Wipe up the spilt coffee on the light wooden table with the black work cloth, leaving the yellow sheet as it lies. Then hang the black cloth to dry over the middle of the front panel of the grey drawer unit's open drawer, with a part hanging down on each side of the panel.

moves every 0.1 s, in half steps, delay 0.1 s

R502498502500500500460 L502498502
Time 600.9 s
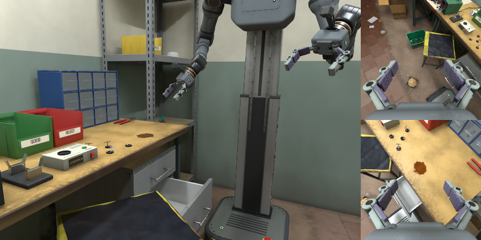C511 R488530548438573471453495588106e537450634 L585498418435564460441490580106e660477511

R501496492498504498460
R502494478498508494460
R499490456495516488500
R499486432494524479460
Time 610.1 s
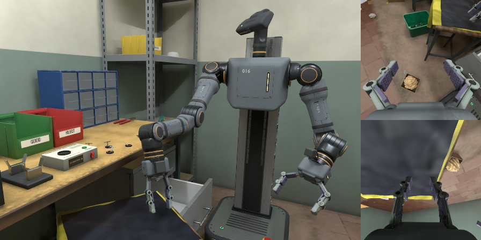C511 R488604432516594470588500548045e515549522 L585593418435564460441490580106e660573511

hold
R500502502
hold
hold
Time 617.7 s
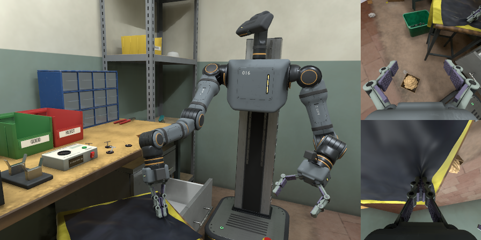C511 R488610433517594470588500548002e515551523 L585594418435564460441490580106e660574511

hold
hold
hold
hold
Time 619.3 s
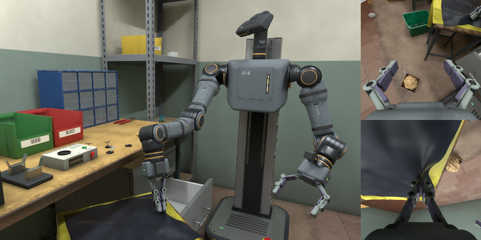C511 R488604433516594470588500548002e515551523 L585594418435564460441490580106e660574511

R500446502
R502462502
hold
hold
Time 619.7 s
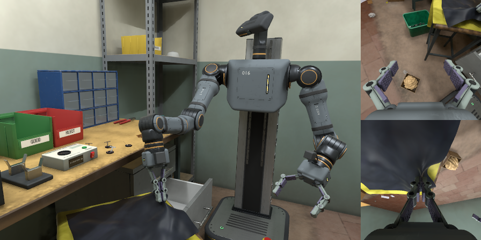C511 R488596434516594470588500548002e515551523 L585594418435565460441490580106e660574511

hold
hold
R500496502 L500496502
R500490502e498490498 L500492502e496494498
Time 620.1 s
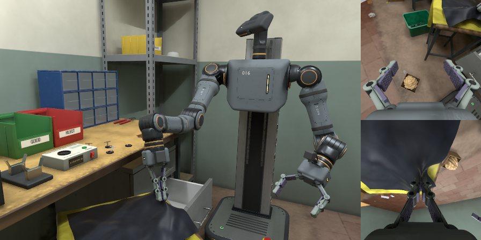C511 R488596433516594470588500548002e515551523 L585594418435565460441490580106e660574511

R500482502e498480498 L500482502e496486498
R500470502e498468498 L500470502e496472498
R500458502e498456498 L502458502e498460498
R502446502e498446498 L502446502e498450498
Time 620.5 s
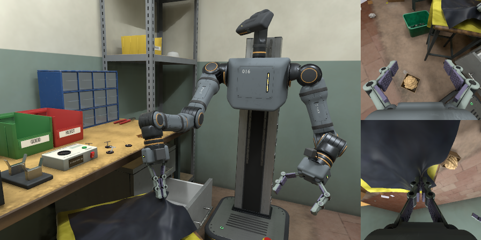C511 R488593433516594470588500548002e515549523 L585591418435565460441490580106e660572511

R502436502e498440498 L502436502e498444496
R502428502e498438496 L500430500e498440494
R500430502e498436496 L500428500e498440494
R500434502e498436498 L500434500e496442496
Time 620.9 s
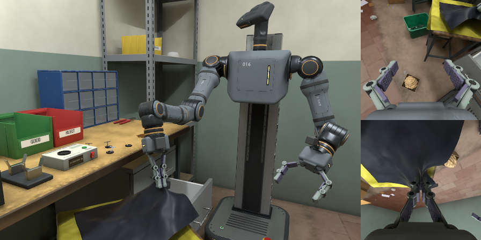C511 R488582433516594470588500548002e515539523 L585580418435565460441490580106e661561510

R500438502e498438498 L500436502e496442498
R502438502e498438498 L500440502e496442498
R502440502e498438498 L500442502e496442500
R502440502e498438498 L500440502e496442500
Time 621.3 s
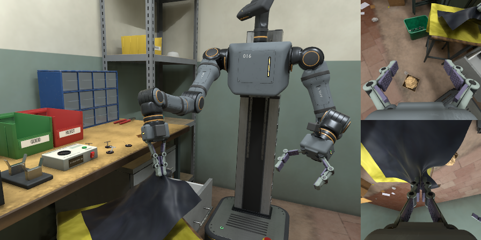C511 R488574433516594470588500548002e515532523 L585572418435565460441490580106e661555510

R500440502e498438498 L502438502e498442498
R500440502e498440498 L502440502e498442498
R500442502e498440498 L502442502e498444498
R502442502e498440498 L500444502e496444500
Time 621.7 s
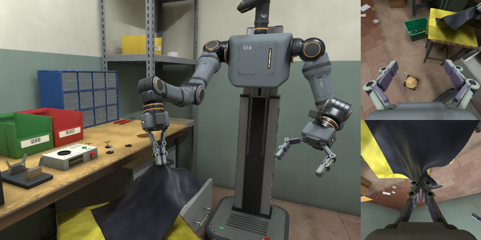C511 R488565433516594470588500548002e515523523 L585563418435565460441490580106e661545510

R502442504e498440498 L500442502e496444498
R502438504e498438498 L500440502e496442498
R500438504e498438498 L500438502e496442498
R500438502e498436498 L500438502e496442498
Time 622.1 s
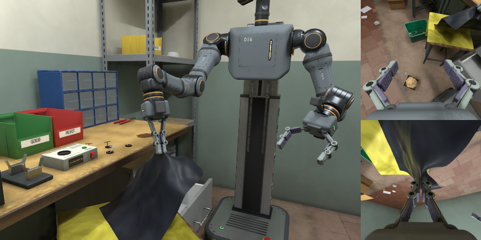C511 R488556433516594470588500548002e515514523 L585554418435565460441490580106e661537510

R500440502e498436496 L500440502e496442498
R502440502e498436496 L500442502e496442498
R502440502e498438498 L502440502e496442498
R502440502e498438498 L502442502e496442498
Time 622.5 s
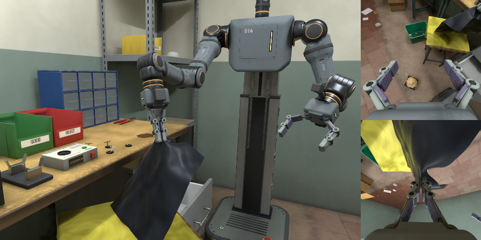C511 R488547433516594470588500548002e515505523 L585545418435565460441490580106e661528510

R500438502e498438498 L502438502e498442498
R500440502e498438496 L502440502e496442498
R500442502e498438498 L500442502e496442498
R502448502e498438498 L500448502e494444500
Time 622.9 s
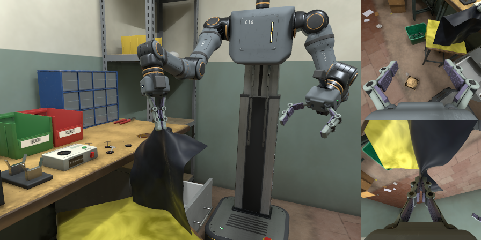C511 R488538433516594470588500548002e515496523 L585536418435565460441490580106e661518510

R502458502e500444498 L500458502e494450502
R502470504e500460498 L500470502e494464502
hold
hold
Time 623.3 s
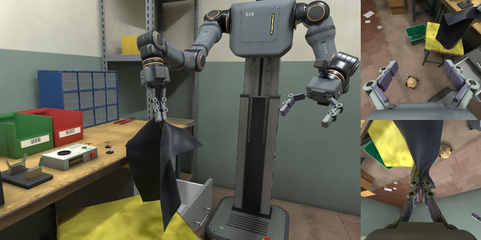C511 R488532433516594470588500548002e515487523 L585530418435564460441490580106e660510511

R500494502
hold
L502496502
hold
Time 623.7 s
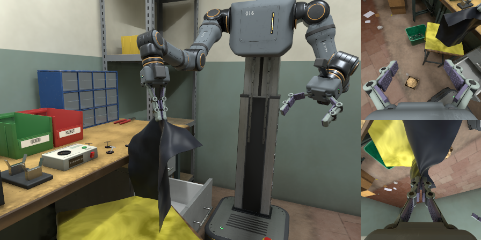C511 R488531433516594470588500548002e515487523 L585530418435565460441490580106e660509511

hold
hold
hold
hold
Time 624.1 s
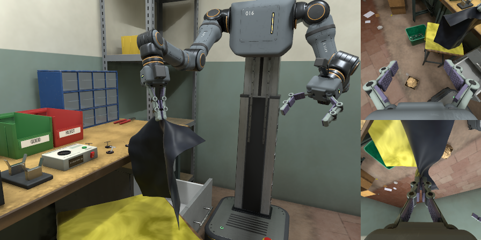C511 R488531433516594470588500548002e515487523 L585530418435565460441490580106e660509511

hold
hold
hold
hold
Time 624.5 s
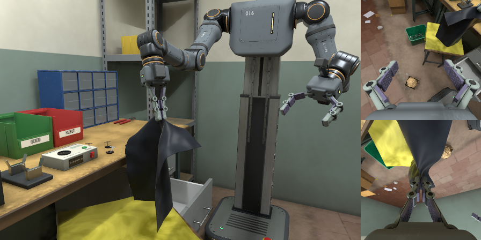C511 R488531433516594470588500548002e515487523 L585530418435565460441490580106e660509511

hold
hold
hold
hold
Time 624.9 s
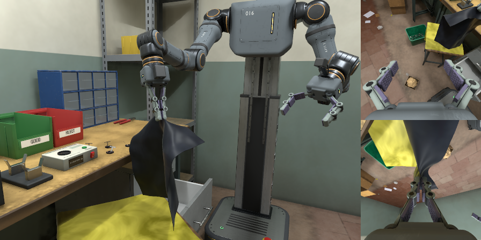C511 R488531433516594470588500548002e515487523 L585529418435565460441490580106e661509511

hold
hold
hold
hold
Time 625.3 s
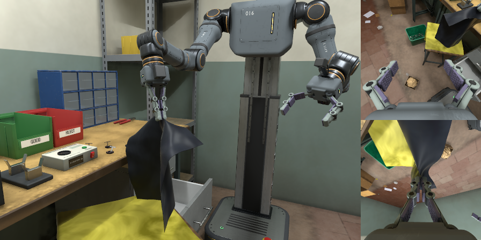C511 R488531433516594470588500548002e515487523 L585529418435565460441490580106e661509511

hold
hold
hold
R506498521500508498500
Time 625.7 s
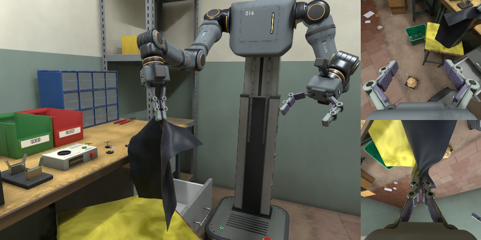C511 R488531433516594470588500548002e515487523 L585529418435565460441490580106e661509511

R515498543500516498500
R526498580500528498500
R536498609502538498500
R542498630502546498500
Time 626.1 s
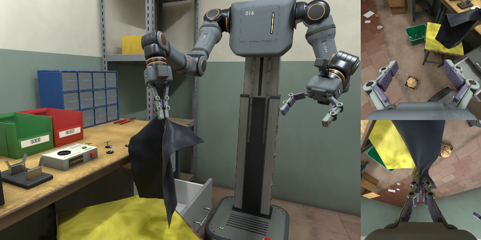C511 R491531442513594468593500537002e518496532 L585530418435565460441490580106e661509511

R545500638502550496500
R545506642504552496500
R543512642504552494500
R541522642506550496500
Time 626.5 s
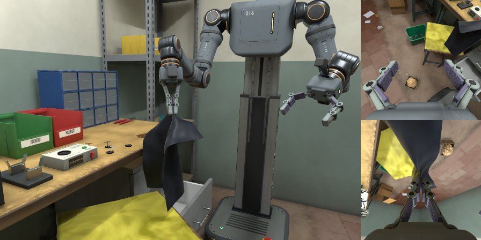C511 R497532463505594466599498511002e525508552 L585529418435564460441490580106e660509511

R537530643506546498500
R535540645508542503500
R531548645510538505500
R527556643512536505500
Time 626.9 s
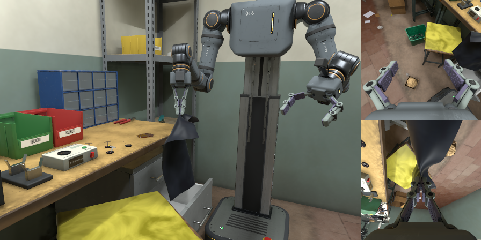C511 R502536483498595468599499489002e530512568 L585529418435564460441490580106e660509511

R521564640513534507500
R509568639513534507500
R495570638513534509500
R470566630513528513500
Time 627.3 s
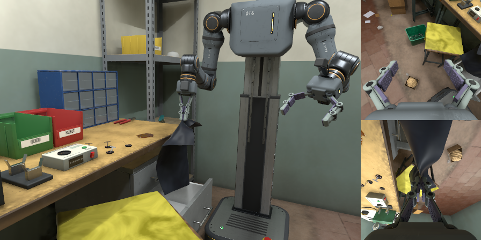C511 R505546504489596475596503471002e537512590 L585529418435564460441490580106e660509511

R446560620513520515500
R420550602515512517500
R401542589515508517500
R390536574515506517500
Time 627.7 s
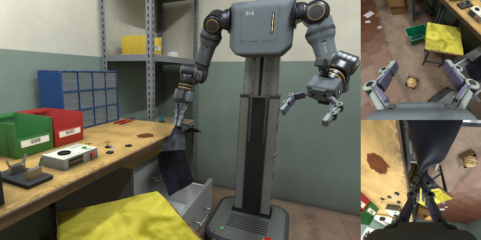C511 R495557524478596484591515461002e522499612 L585529418435564460441490580106e660509511

R389530565513506517500
R395524556511504515500
R406520551509502513500
R412518545507502513500
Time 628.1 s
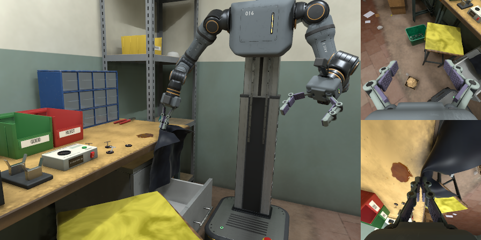C511 R480561532471595491588523460002e508489616 L585529418435565460441490580106e660509511

R414520543505500510500
R414520541505500510500
R417518540505500510500
R425516536505500508500
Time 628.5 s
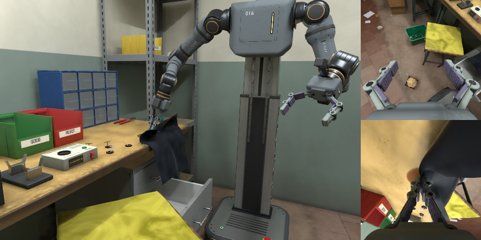C511 R467564539466594494587529460002e498480616 L585529418435565460441490580106e660509511

R435514533505500508500
R458508523
hold
hold
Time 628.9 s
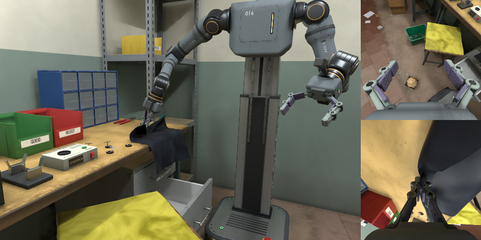C511 R457567543462593496586533461002e493476616 L585529418435565460441490580106e660509511

R500498502
hold
hold
hold
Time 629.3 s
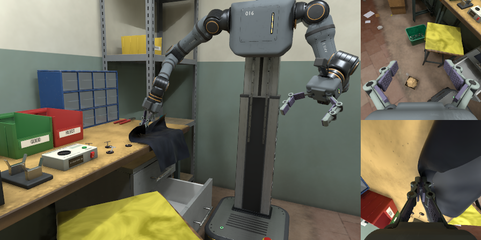C511 R456567544462592496586534461002e493475615 L585529418435565460441490580106e660509511

hold
hold
hold
hold
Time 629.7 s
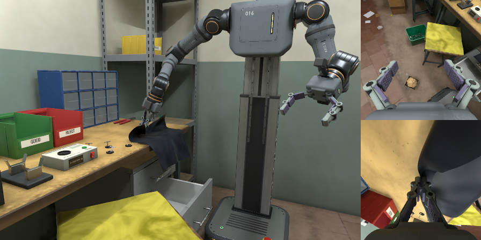C511 R456567544462592496586534461002e493476615 L585529418435565460441490580106e660509511

hold
hold
R500498502
R489498507
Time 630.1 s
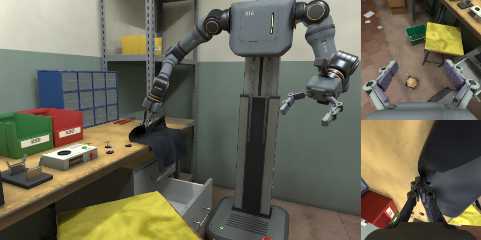C511 R456567544462592496586534461002e493476616 L585529418435565460441490580106e660509511

R475500514
R466502523
R467502532
R489502533
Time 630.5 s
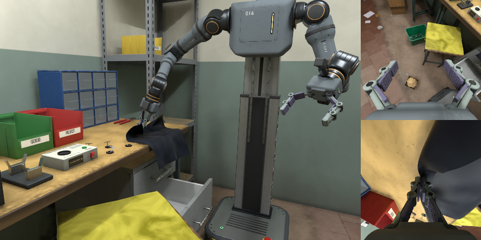C511 R453567546462592496586534461002e491473615 L585529418435565460441490580106e660509511

R516502529
R543502511
R563502493
R574502476
